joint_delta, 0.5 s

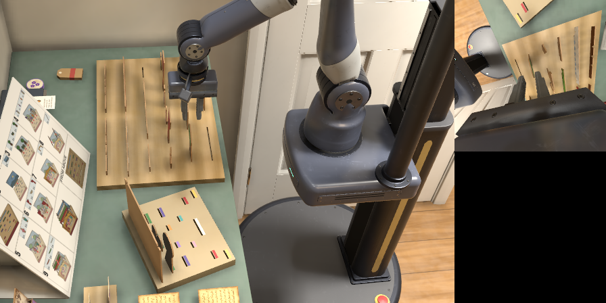R joints 1 20 103 0 57 89, 422 -9 174, 0 0 -100, 100 -1 0, 22. Torso joints 498. Base. Camera 561 1104 1283, -14 -66 -74, -99 14 6

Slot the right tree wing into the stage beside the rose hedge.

R506522515496464496500 B500500500
